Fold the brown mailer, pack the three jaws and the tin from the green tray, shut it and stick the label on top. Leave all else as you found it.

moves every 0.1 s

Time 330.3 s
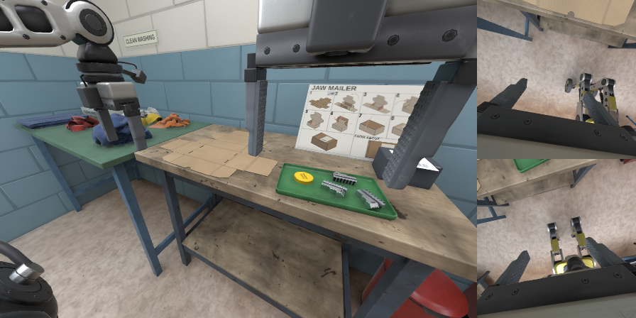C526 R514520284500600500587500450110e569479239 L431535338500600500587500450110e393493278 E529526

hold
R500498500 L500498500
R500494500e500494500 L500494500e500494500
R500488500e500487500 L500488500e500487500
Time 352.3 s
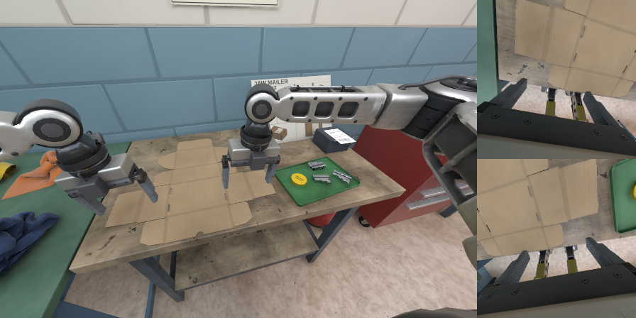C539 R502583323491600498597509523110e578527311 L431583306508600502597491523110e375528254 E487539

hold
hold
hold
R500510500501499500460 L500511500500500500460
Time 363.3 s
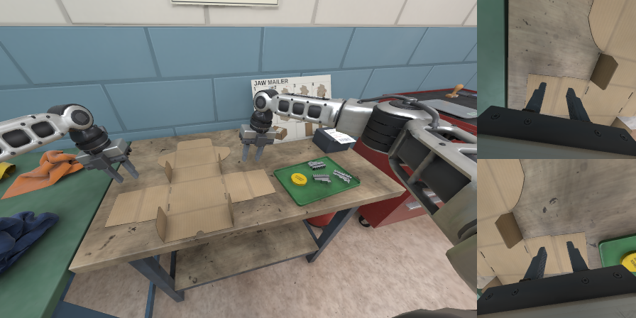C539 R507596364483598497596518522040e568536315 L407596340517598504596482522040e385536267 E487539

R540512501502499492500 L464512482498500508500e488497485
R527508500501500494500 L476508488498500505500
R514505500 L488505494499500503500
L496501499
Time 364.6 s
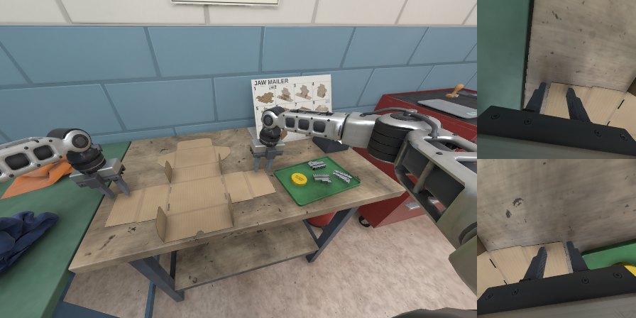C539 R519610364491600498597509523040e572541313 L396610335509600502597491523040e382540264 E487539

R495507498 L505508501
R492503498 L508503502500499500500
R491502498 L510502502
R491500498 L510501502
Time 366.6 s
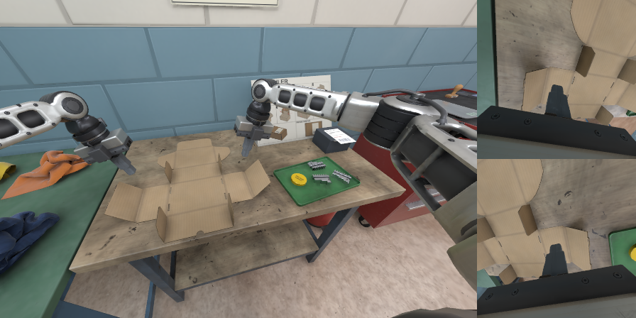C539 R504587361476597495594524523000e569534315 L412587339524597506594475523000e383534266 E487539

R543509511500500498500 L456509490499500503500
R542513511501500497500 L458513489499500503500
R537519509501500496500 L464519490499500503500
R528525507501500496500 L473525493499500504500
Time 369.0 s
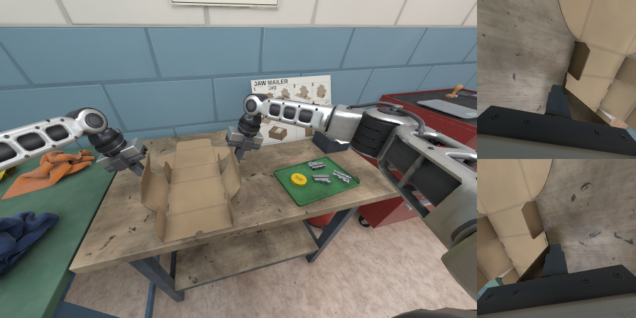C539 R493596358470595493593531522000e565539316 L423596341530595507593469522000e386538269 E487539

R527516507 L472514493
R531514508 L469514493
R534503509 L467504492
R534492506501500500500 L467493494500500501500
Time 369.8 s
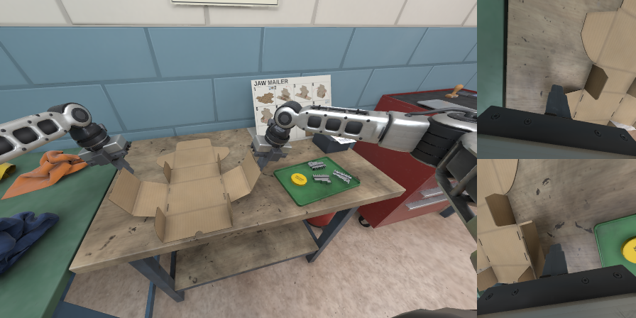C539 R514597352472596507594525524000e588538306 L405596347522597508595477523000e388538271 E487539

R509494451516502497500 L531496532503499512534
R508494451517502497500 L538497527503499512500e532490526
R500496455517502497534 L542499524502500512500
R487497461517503497500 L543499522502500512500
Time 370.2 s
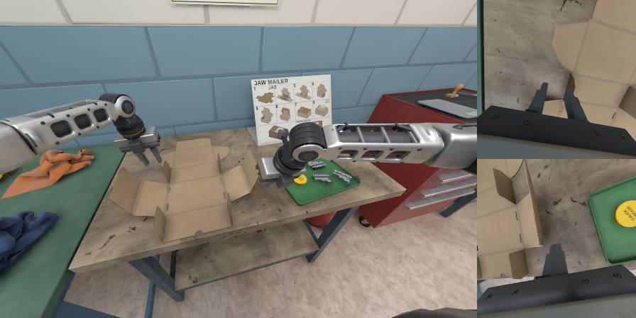C539 R516594330478591535596513526012e599537298 L422594360503599512597495523034e402534282 E487539

R472498469517503497500 L533500517502499509500
R460499476517502498500e449509533 L516500509
R454499480517502498500e435510536
R455498482516502498500
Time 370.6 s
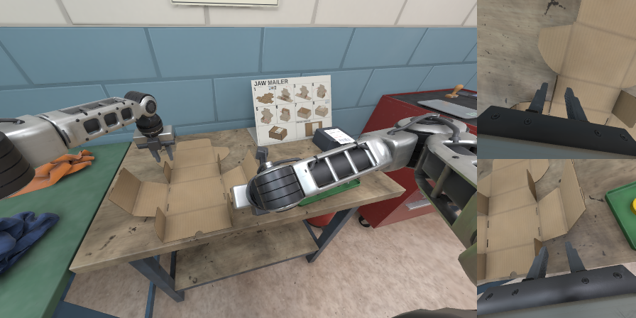C539 R499594320482580557597503525034e580541310 L429595364497599514597500524034e412534287 E487539

R466499485513502499500
R481499491508502499500
R492500497
hold
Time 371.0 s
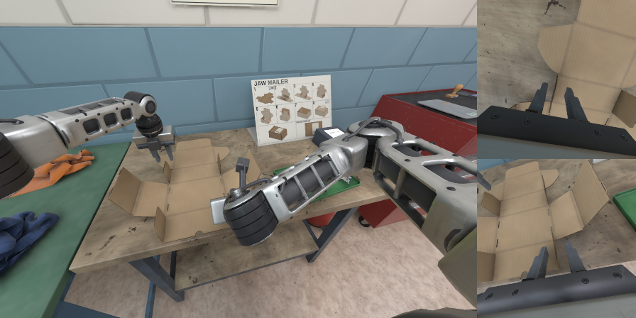C539 R491594317485574566597499523034e563545315 L429595364497599514597500524034e411534287 E487539

hold
hold
R498517499 L499518500
R495531499500499500496 L498534501500500500496
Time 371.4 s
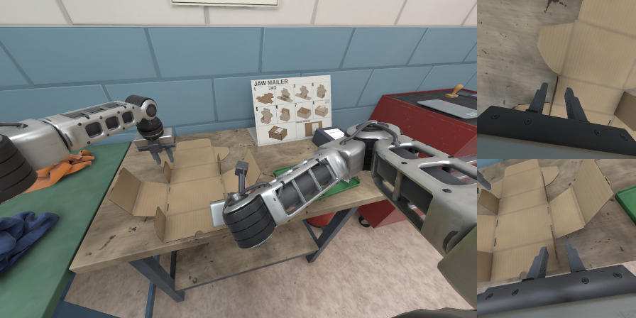C539 R491598317485574565597500523034e562547315 L429600364497599514597500524033e411535287 E487539

R494528499 L500531501
R495514499500500500496e493507499 L502515501500500500496
R498505499500500500496e496500500 L502505500
R499501500500500500496 L501502500500501500496
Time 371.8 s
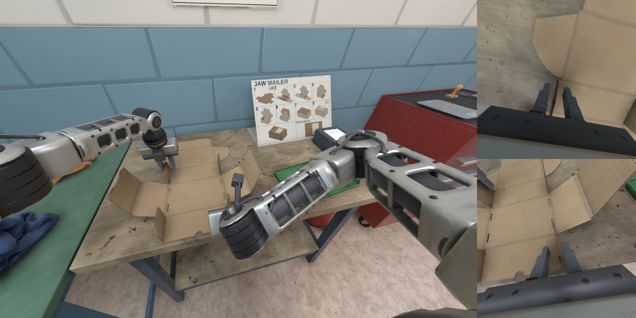C539 R489604316485574565597499524024e560551315 L429606364497599513597500523022e414540287 E487539

R500500501500500500496
R500500500500500500496 L500500500500500500496
R501500500500500500496
R501500500500500500496 L500500500500500500496
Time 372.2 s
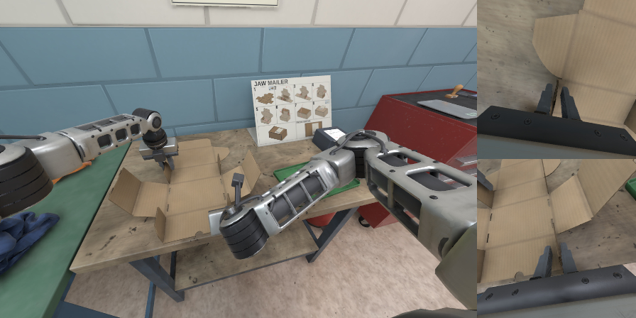C539 R489604316485574565597499524016e560551315 L429606364497599513597500523014e414541287 E487539

R500500500500500500496
R500500500500500500496 L500500500500500500496
R500500500500500500496
R500500500500500500497 L500500500500500500497
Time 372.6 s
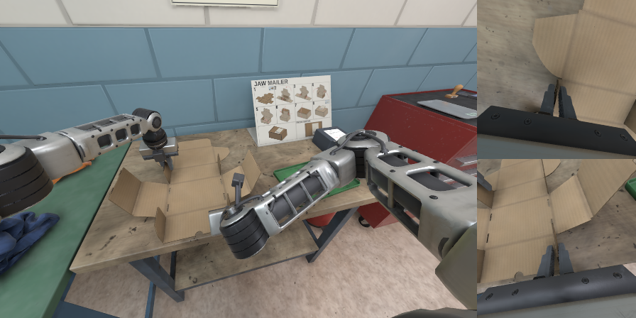C539 R489604316485574565597499524009e560551315 L429606364497599513597500523004e414541287 E487539

R500500500500500500497
L500500500500500500497
R500500500500500500497
hold
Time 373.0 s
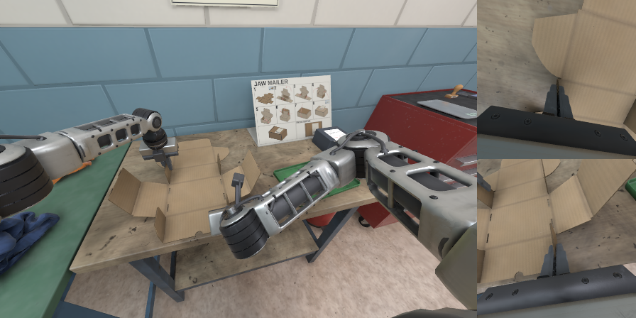C539 R489604316485574565597499524002e560551315 L429606364497599513597500523002e414541287 E487539

hold
hold
R500498501497500499500 L500501500500500500506
R499496503493500498506 L500503500
R499495505489500498500
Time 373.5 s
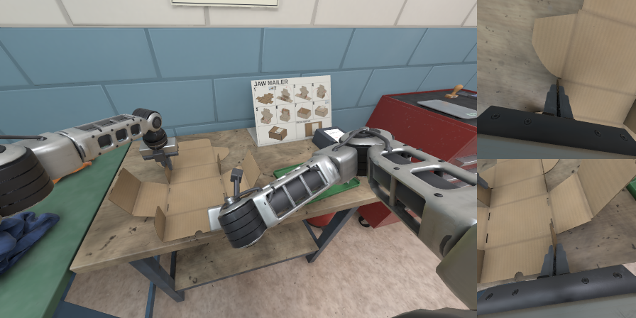C539 R489603317486579560597499524002e561550315 L429606364497599513597500523003e414541288 E487539

R498494507487500497500
R498494508486501497500
R497494508486501497500
R497495508487501498500
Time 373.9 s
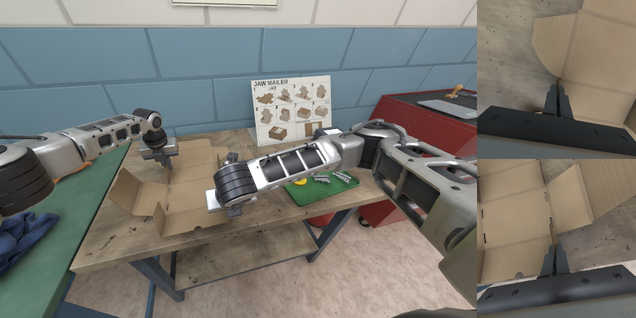C539 R488601320490590542597499524002e563546315 L429606364497599513597500524003e414541288 E487539

R497497508489500498500
R497498508489500498500e499494501
R497497509490501498500e498492502
R495497515491501498500
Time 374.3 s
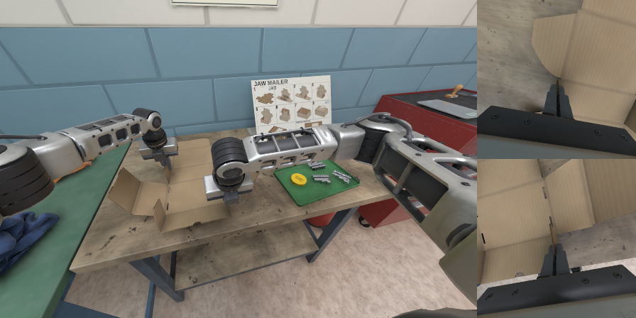C539 R488599322494596526597500524002e563543316 L428606364496599514597500524003e414540288 E487539

R494497521492501498500
R492499526494501499500
R491501527497501501506
R491505528498502501500
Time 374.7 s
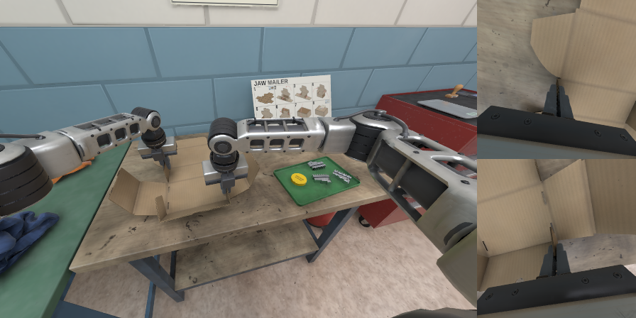C539 R486598331497599515597500525004e560542316 L427606365495599515597501525003e414540288 E487539

R491509526498502500500
R492513523499501500500
R494514518499501500500 L506503497500502498500
R496514513 L506499496503502499500
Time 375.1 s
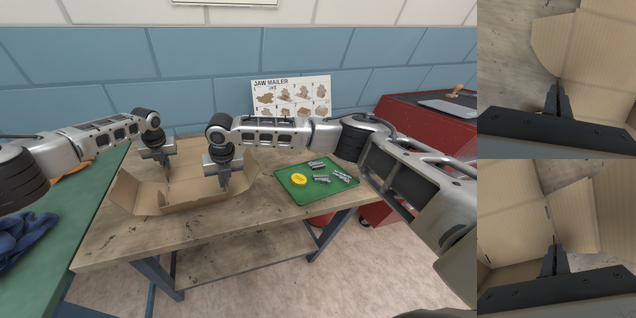C539 R484601338497599510597500525004e556544317 L427606365495599515597501525003e413540287 E487539

R497513508500501500500 L507495495507502501500
R498514504 L507492493510502502500e474488488
R498514502 L507489491513502502500
R499512500 L507489489516502502500
